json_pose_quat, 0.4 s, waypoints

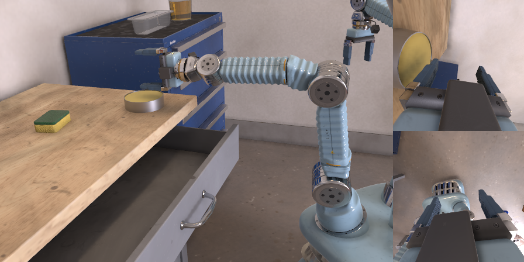R 424 -203 19, 0 0 -100, 0 -100 0, 94. L 402 663 120, 71 71 -4, 3 3 100, 94. Camera -764 963 435, 85 -34 -41, -39 -92 -5
{"right": {"position": [0.424, -0.203, 0.019], "rotation": [0.000, 1.000, 0.000, -0.001], "gripper": 0.094}, "left": {"position": [0.402, 0.663, 0.120], "rotation": [0.265, 0.275, 0.666, 0.641], "gripper": 0.094}}

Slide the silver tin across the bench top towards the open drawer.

{"right": {"position": [0.424, -0.202, 0.019]}, "left": {"position": [0.410, 0.672, 0.091]}}
